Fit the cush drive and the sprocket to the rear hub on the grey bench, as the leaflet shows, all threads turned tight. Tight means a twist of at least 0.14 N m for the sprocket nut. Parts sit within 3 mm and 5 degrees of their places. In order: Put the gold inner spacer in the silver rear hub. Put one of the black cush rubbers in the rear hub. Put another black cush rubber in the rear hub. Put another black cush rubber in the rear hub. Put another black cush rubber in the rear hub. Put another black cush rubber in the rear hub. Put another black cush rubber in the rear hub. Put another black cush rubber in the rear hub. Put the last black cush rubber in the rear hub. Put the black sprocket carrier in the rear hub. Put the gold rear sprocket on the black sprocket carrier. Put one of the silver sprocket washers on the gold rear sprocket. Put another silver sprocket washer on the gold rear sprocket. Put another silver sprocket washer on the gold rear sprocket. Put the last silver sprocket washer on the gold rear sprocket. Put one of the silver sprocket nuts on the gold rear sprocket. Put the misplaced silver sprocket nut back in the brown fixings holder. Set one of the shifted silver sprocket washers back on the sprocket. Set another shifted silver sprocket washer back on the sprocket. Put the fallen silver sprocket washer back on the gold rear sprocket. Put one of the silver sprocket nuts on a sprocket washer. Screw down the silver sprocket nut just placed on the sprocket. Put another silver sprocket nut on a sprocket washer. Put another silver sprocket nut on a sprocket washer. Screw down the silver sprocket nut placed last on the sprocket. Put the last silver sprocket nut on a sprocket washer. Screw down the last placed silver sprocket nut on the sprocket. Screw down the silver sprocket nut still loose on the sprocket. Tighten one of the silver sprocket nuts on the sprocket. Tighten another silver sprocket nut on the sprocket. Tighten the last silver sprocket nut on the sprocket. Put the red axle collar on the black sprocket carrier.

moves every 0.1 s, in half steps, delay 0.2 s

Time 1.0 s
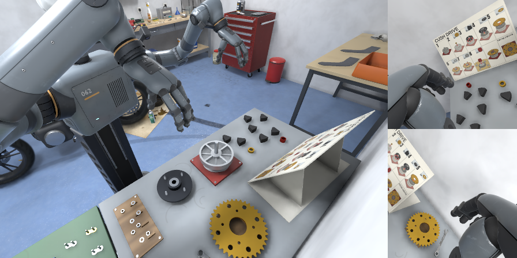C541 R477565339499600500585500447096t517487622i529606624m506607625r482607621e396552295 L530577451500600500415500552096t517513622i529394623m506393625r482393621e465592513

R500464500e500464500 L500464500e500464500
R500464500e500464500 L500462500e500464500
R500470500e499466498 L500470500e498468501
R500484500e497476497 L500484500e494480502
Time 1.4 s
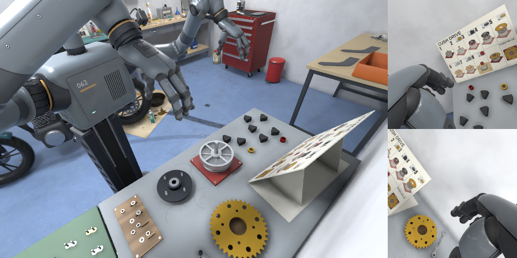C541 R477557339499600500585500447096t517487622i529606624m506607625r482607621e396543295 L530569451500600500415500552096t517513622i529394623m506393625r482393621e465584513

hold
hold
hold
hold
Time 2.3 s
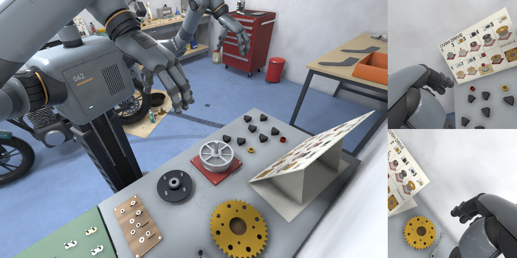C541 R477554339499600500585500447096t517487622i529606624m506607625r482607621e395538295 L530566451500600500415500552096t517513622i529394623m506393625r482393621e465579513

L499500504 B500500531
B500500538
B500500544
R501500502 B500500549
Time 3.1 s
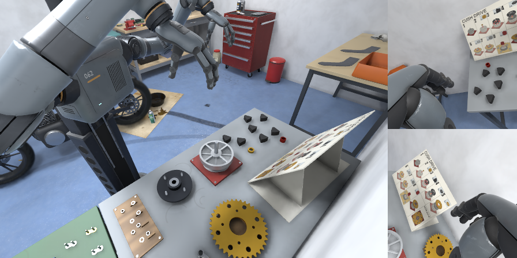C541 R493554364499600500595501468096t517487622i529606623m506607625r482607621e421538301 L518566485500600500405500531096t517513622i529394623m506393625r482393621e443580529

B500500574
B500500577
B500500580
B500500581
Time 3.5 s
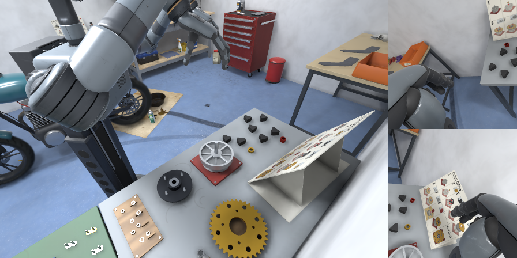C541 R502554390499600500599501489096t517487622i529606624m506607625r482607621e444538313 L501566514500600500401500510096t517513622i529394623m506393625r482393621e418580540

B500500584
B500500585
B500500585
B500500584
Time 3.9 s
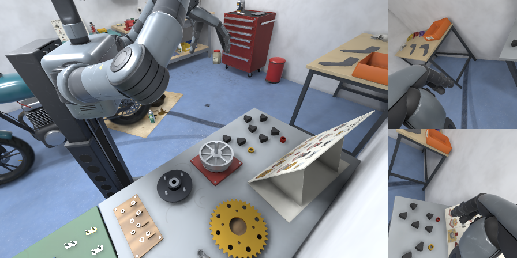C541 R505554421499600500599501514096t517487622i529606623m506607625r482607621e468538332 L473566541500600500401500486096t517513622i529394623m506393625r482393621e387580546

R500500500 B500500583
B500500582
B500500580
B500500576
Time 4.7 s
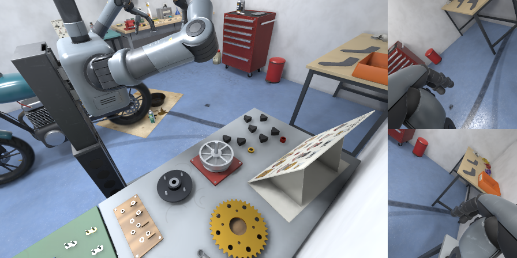C541 R489554480500600499581501559096t517487622i529606624m506607625r482607621e498538384 L405566571500600500419500441096t517513622i529394623m506393625r482393621e326580535

B500500553
B500500547
R501500498 B500500541
B500500534
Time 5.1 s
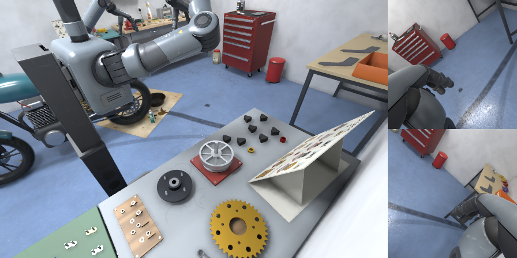C541 R476554498500600499570501572096t517487622i529606623m506607625r482607621e502538406 L378566573500600500431500428096t517513622i529394623m506393625r482393621e306580523

R501500498 L502500499 B500500527
L504500499 B500500521
B500500514
R503498497 L504498499
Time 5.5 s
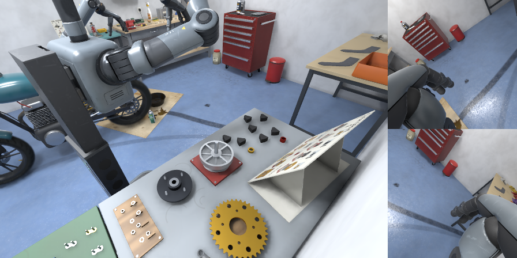C541 R468554507500600499562500578096t517487622i529606623m506607625r482607621e502538420 L363566572500600500438500421096t517513622i529394623m506393625r482393621e295580515

B504500501
B515500499
B528500500
R507506511 B540500500
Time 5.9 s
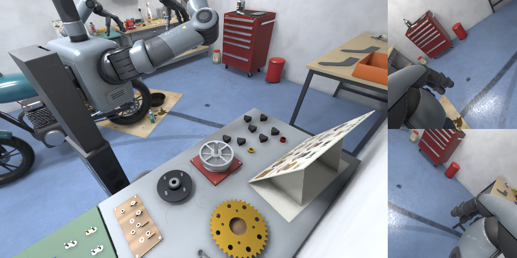C541 R467554508500600500561500579096t517487622i529606624m506607625r482607621e503538423 L361566572500600501440501420096t517513622i529394623m506393625r482393621e293579513

B550500500
B557500500
B561500500
B562500500
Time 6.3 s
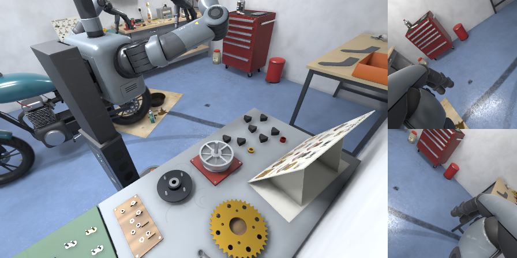C541 R479554524500600500561500579096t517487622i529606623m506607625r482607621e513538436 L373566588500600500440500420096t517513622i529394623m506393625r482393621e302579526

B559500500
B553500500
B547500500
B537500501
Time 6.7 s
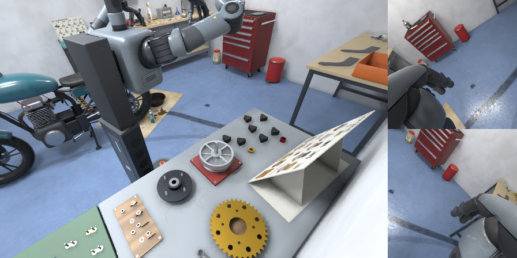C541 R497554548500600499561501579096t517487622i529606624m506607625r482607621e532538461 L391567611500600500440500420096t517513622i529394623m506393625r482393621e322579552

B524500501
B511500500
B502500497
B499500491
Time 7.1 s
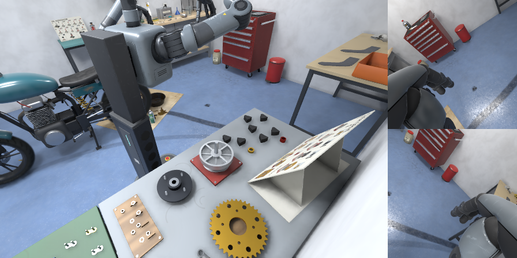C541 R504555557500600499561501580096t517487622i529606623m506607625r482607621e539538470 L398567621500600500440500420096t517513622i529394623m506393625r482393621e329579560

B499500483
B500500474
R509504504 B500500466
L507502502 B500500460
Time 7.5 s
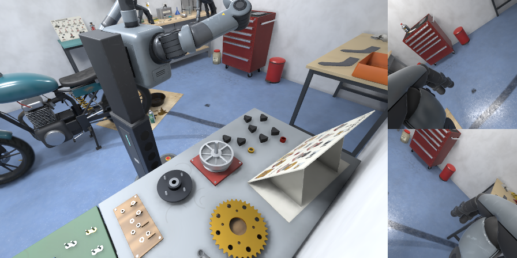C541 R505554553500600500563500578096t517487622i529606623m506607625r482607621e539538468 L401566620500600501437501422096t517513622i529394623m506393625r482393621e331579562

B500500454
B500500448
R499498496 B500500442
L502500499 B500500437
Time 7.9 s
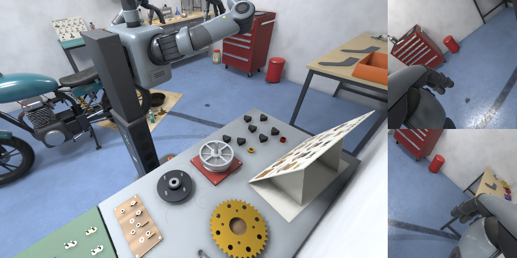C541 R517554541500600499572501569096t517487622i529606623m506607625r482607621e539538453 L422566621500600500428500431096t517513622i529394623m506393625r482393621e343579572

B500500432
B500500429
L501498498 B500500425
B500500422
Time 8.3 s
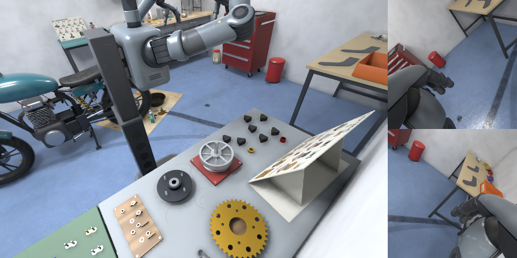C541 R530554520500600499584501553096t517487622i529606623m506607625r482607621e534538430 L452567617500600500416500446096t517513622i529394623m506393625r482393621e364579583

B500500418
R499500498 B500500416
B500500415
B500500416
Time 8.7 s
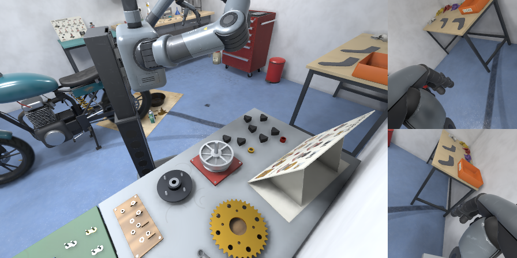C541 R539554491500600499595501532096t517487622i529606623m506607625r482607621e523538403 L487566603500600500405500468096t517513622i529394623m506393625r482393621e393579592

B500500418
B500500418
R498498501 B500500419
B500500422
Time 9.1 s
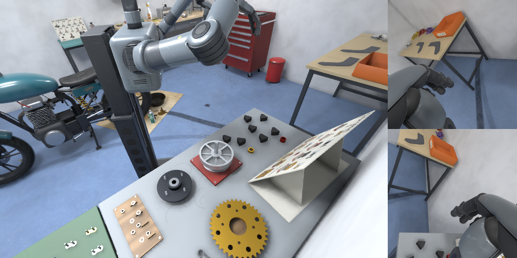C541 R542554459499600500600501507096t517487622i529606623m506607625r482607621e503539378 L520566581500600500400500493096t517513622i529394623m506393625r482393621e426579594

B500500425
B500500429
B500500434
B500500439
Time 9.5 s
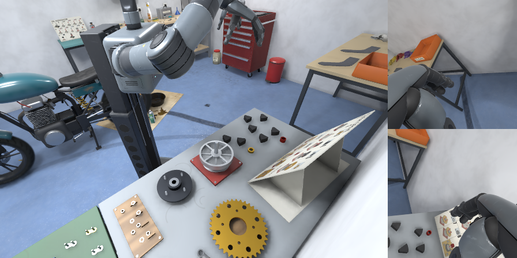C541 R537554430499600500599501484096t517487622i529606623m506607625r482607621e480538360 L544566553500600500401500516096t517513622i529394623m506393625r482393621e456579588

B500500445
L499500502 B500500451
R501500502 B500500458
L499500502 B500500464
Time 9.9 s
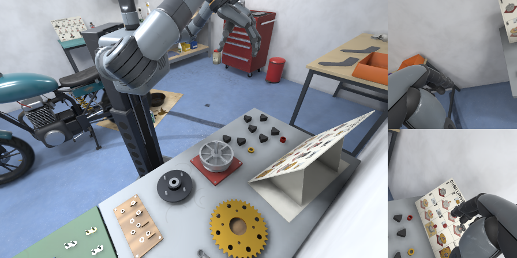C541 R528554408499600500594501466096t517487622i529606623m506607625r482607621e459538349 L557566529500600500406500534096t517513622i529394623m506393625r482393621e478579578

B500500471
B500500478
L499500502 B500500486
R501500504 B500500493
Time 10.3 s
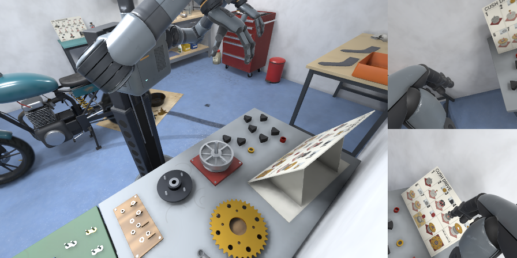C541 R521554397499600500590501456096t517487622i529606623m506607625r482607621e445538345 L563566514500600500410500543096t517513622i529394623m506393625r482393621e490579570

hold
hold
L501500502
hold
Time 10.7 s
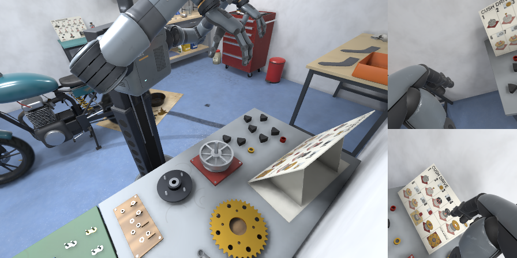C541 R520554395499600500589500455096t517487622i529606623m506607625r482607621e442538345 L564566511500600500411500545096t517513622i529394623m506393625r482393621e493579568

hold
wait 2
Rr501487501
Rr503461495
Rr505439469
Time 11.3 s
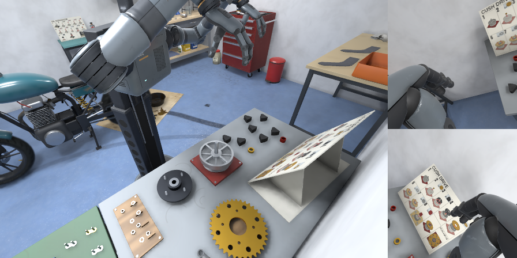C541 R520554395499600500589500455096t517487622i529606623m506607625r482607621e443538345 L564566511500600500411500545096t517513622i529394623m506393625r482393621e493579568

Rr504447452
Rr502472452
hold
Rr500500490
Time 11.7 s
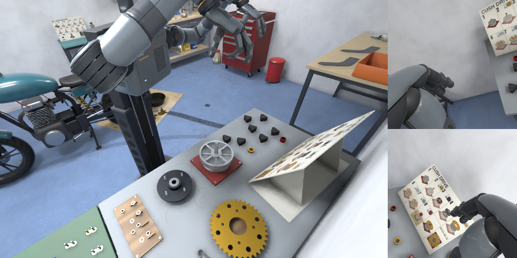C541 R520554396499600500589500455096t517487622i529606623m506607625r487542586e443538345 L564566511500600500411500545096t517513622i529394623m506393625r482393621e493579568

Rr500500497
hold
R499504504504498501500
R499508511509496502500
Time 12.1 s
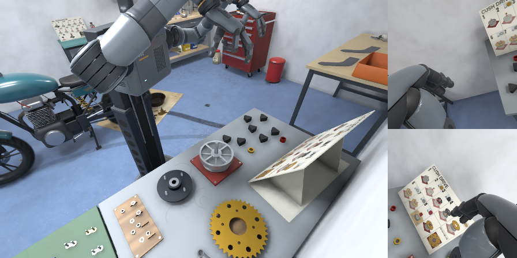C541 R520554396499600500589500455096t517487622i529606623m506607625r487540568e443538345 L564566512500600500411500545096t517513622i529394623m506393625r482393621e493579568

R496510516515496502500
R494514522521494503500e489514490
R493516529527492501500e487518489
R491516536533492501500e486526487
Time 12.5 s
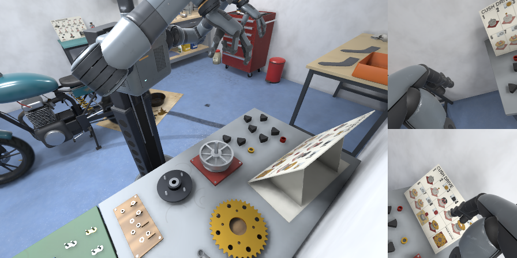C541 R520556398498600506590504457096t517487622i529606623m506607625r487540567e442540344 L564566512500600500411500545096t517513622i529394623m506393625r482393621e493579568

R486512541542492503500e482526486
R485506543547492504500e479530485
R483498546553494505500e480534487
R482490548562496506500e476538486
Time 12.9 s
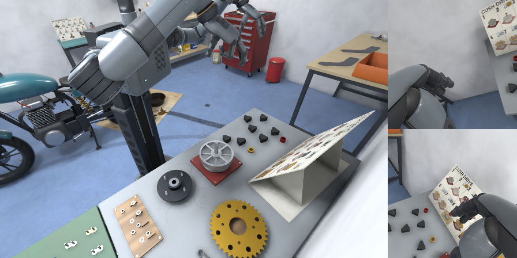C541 R518559407495595531592516465096t517487622i529606623m506607625r487540567e439545342 L564566511500600500411500545096t517513622i529394623m506393625r482393621e493579568

R479476547569498509500e471542485
R481462538575502509500e465544484
R486448526579508510500e461546485
R492434510584512513500e457540487
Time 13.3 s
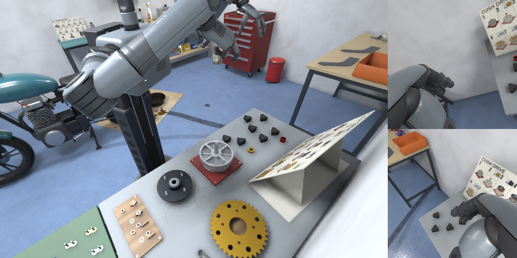C541 R513554420490567573592535481096t517487622i529606623m506607625r487540567e432555338 L564566511500600500411500545096t517513622i529394623m506393625r482393621e493579568

R499424490587518516500e454542489
R511418464592524521500e452542492
R522420436595528524500e447540493
R533428406598534528500e443538496
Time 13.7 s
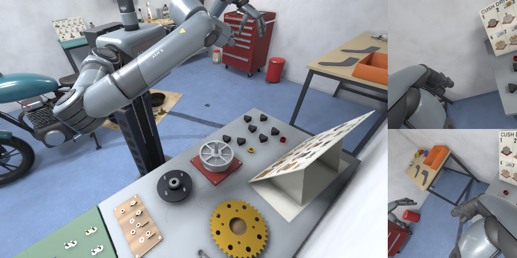C541 R512537421496509599586551499096t517487622i529606623m506607625r487540567e422564335 L564566511500600500411500545096t517513622i529394623m506393625r482393621e493579568

R543446375600540534500e442534499
R549474348599544538500e438532502
R553508325600548542500e437528504
R547548312597550547500e438520506
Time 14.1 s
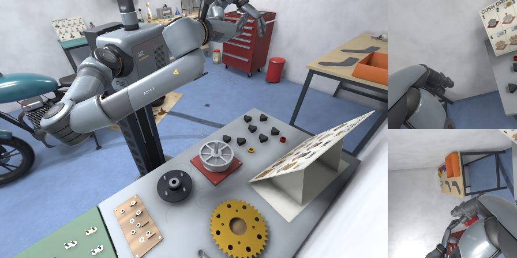C541 R520522402522450584576563517096t517487622i529606623m506607625r487540567e413569335 L564566511500600500411500545096t517513622i529394623m506393625r482393621e493580568

R537592304597554553500e436516509
R521634306596556559500
R498672321593556562500
R469702343588558566500e441502513
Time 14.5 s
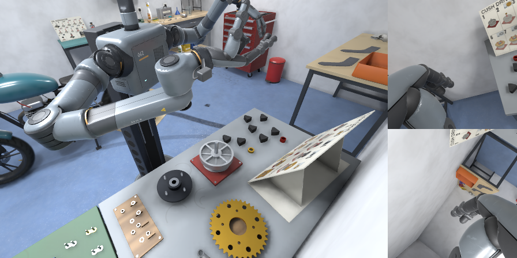C541 R532530359566427518563567539096t517487622i529606623m506607625r487540567e399573336 L564566511500600500411500545096t517513622i529394623m506393625r482393621e493580568

R438726374585558571500e444498515
R414722411585554571500e452488513
R414660442588558558500e477482506
R425594466590564544500e494476500
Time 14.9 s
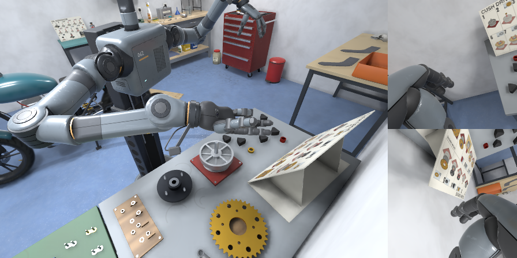C541 R524581320582488445550561561096t517487622i529606623m506607625r487540567e383573339 L564566511500600500411500545096t517513622i529394623m506393625r482393621e493580568

R430556485590568536500e503474497
R431542504583570534500e505474495
R427534519575570534500
R426522534567566534500
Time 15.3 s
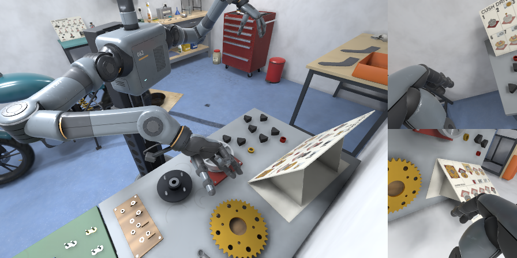C541 R508603313550548428562538568096t517487622i529606623m506607625r487540567e382569340 L564566511500600500411500545096t517513622i529394623m506393625r482393621e493579568

R428508542561564536500
R429502546555560535500
R443498534546550527500
R466500505536530509500
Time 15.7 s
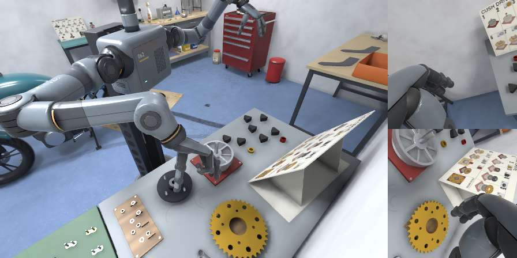C541 R490610320500587451584527547096t517487622i529606623m506607625r487540567e383564339 L564566511500600500411500545096t517513622i529394623m506393625r482393621e493580568

R482500480529516492500e483494507
R488496472523512486500e481490507
R492494471519510485500e482488509
R493494475515508486500e482488509
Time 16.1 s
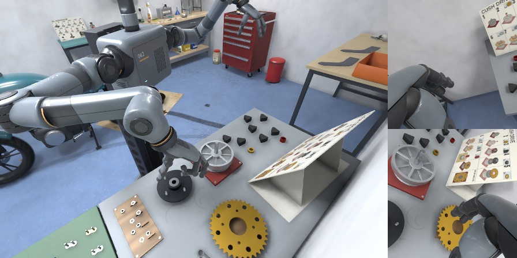C541 R480610324483597481592523532096t517487622i529606623m506607625r487540567e380561340 L564566512500600500411500545096t517513622i529394623m506393625r482393621e493580568

R496490478513508486500e484490508
R499488482511508487500e489496505
R497490482508508490500e491494504
R496492485506506492500e493492504
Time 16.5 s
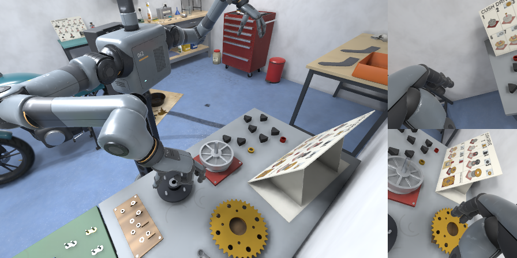C541 R479609319493600494596508528096t517487622i529606623m506607625r487540567e377559342 L564566511500600500411500545096t517513622i529394623m506393625r482393621e493580568

R497494490505504495500e493496504
R498496494e498500501
R499498498e500502500
R500500500500500500500e500500500
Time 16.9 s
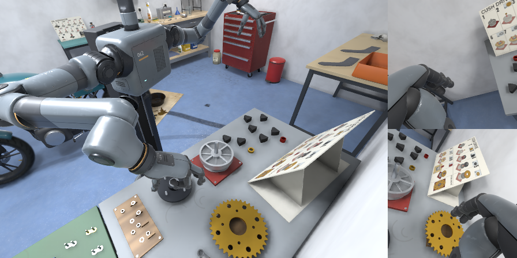C541 R479607316499600500597501523096t517487622i529606623m506607625r487540567e375558342 L563566511500600500411500545096t517513622i529394623m506393625r482393621e493579568

R500500500e500500500
Re500500500
hold
R512506513t500505502i499495501m500494500 L501492498500502500500
R535520538499498498500t500511502i499489501m500489500 L502478493500506500500
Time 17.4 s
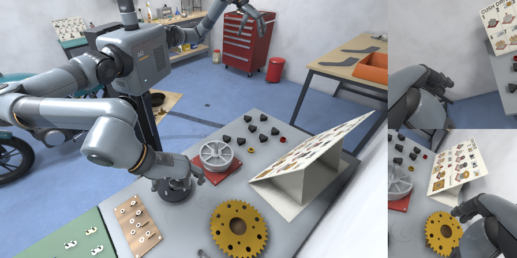C541 R479607315500600500597500523096t517487622i529606623m506607625r487540567e375558342 L564566511500600500411500545096t517513622i529394623m506393625r482393621e493579568

R554530556499494498500t500511502i499489501m500488500 L506496484500512500500
R562534564500494500500t500510500i499488500m500488500 L508542469500522500500
R565534568501494498500t500510500i499488500m500488500 L510580460500530500500
R566538571501494498500t500510500i499489500m500488500 L512594458500532500500
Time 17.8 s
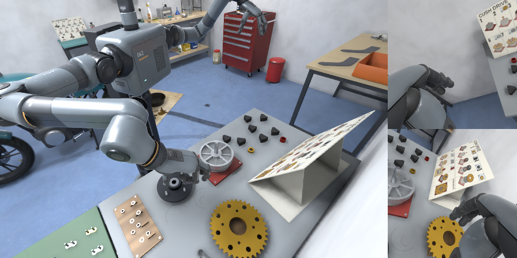C541 R485611323500600500597500525084t517496624i528596625m506597625r487540567e378557341 L564564510500600500413500549096t517513622i529394623m506393625r482393621e495577567

R566538571499494498500t500512500i499490500m500488500 L510596458498530501500
R566536571499494498500t500510500i500495500m500495500 L510596458498530501500
R564536570499494498500t500503500i500496500m500496500 L510596460500532500500
R564536568499494498500t500503500 L510596460500532500500
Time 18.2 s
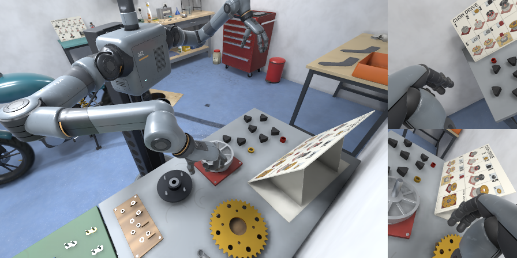C541 R502620340500600500595500530056t517510624i527582625m506582625r487540567e392572337 L567586499500600500428500570096t517513622i529394623m506393625r482393621e492587565

R564536570501494498500i500498500m500497500r500500499 L510596458498530499500
R564536568501494498500t500512498i499493499m500493498r500500497 L510594458498530499500
R564536568499492498500t500501500i500499500m500499500r500500499 L508588461500528500500
R564536568499494498500i500501500m500501500r500500501 L508576467500524500500
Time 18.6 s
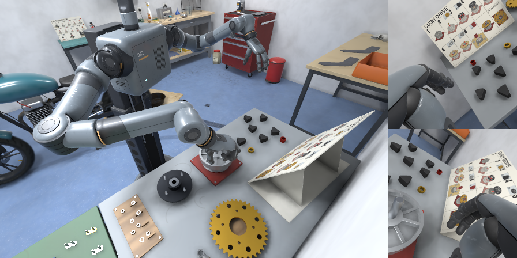C541 R514627353501600500594499534050t517513624i526579625m506579625r487540567e402581337 L569605492500600500445500583096t517513622i529394623m506393625r482393621e493592563

R564536570499494498500 L505552478499516498500
R562536569499494498500r500500501 L502522491
R562536570501494498500i500501500m500501500 L499504498498502501500
R564534570501494498500
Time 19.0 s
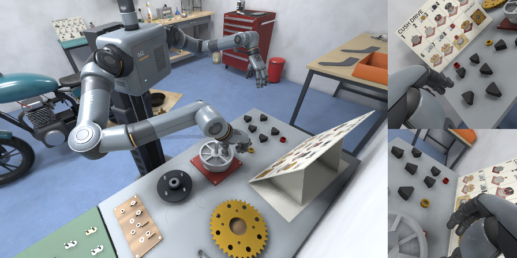C541 R528635368501600500592499539047t517515624i526578625m506578624r487540567e418591341 L571621485500600501460499592096t517513622i529394623m506393625r482393621e495596559

R564536570499494498500 L498498501500500500500
R564538570499494498500 L500500500
R560542563501494498500
R551548553501496498500
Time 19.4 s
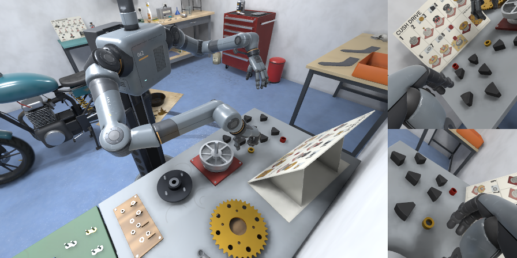C541 R542643384502600501590498543048t517514624i526579625m506579624r487540567e434598349 L571622484500600500461500592096t517513622i529394623m506393625r482393621e495597559

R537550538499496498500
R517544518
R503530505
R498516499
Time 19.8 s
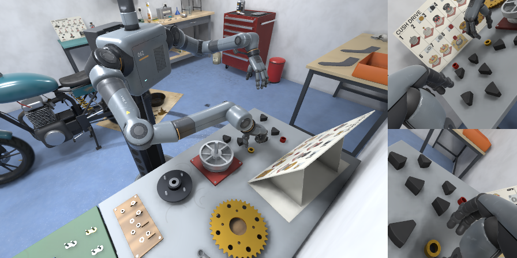C541 R554654396502600501588497547048t517514624i526579625m506579624r487540567e446602360 L571622485500600500461500592096t517513622i529394623m506393625r482393621e495597559

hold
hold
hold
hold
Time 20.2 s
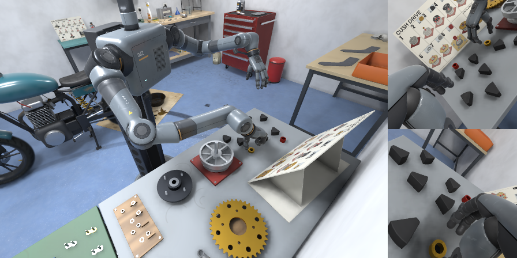C541 R554657396503600501588497547048t517514624i526579625m506579624r487540567e446603360 L571622484500600500461500592096t517513622i529394623m506393625r482393621e495597559

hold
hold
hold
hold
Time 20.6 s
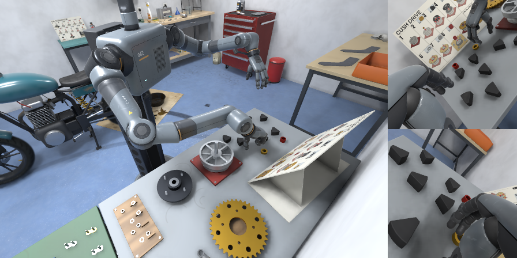C541 R554657396503600501588497547048t517514624i526579625m506579624r487540567e446603360 L571622484500600500461500592096t517513622i529394623m506393625r482393621e495597559

R516500498500508500500
R534500495500516500500
R550498493500522500500
R560500490500528500500
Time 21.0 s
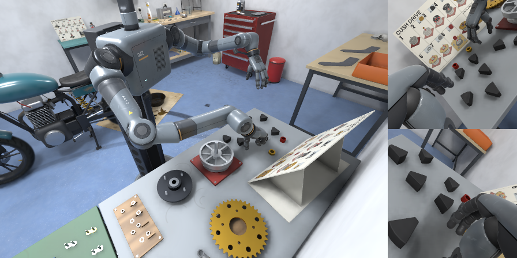C541 R555657396503600501589497545048t517514624i526579625m506579624r487540567e447603361 L571622484500600500461500592096t517513622i529394623m506393625r482393621e495597559

R560500490500528500500
R558500491500528500500
R549498491499524498500
R536498495499518498500
